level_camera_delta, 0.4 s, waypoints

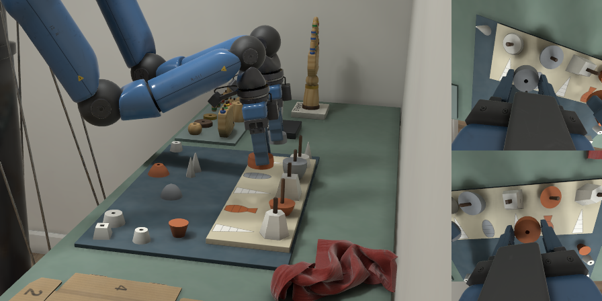R 87 495 1435, 17 99 -2, -10 0 -99, 57. L 132 501 1622, 16 99 -1, -10 0 -100, 53. Base. Camera 1382, 0 32 95, 100 -1 0

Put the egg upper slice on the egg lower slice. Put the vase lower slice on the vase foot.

R538493434500511500494 L538492447499512499494 B500500500
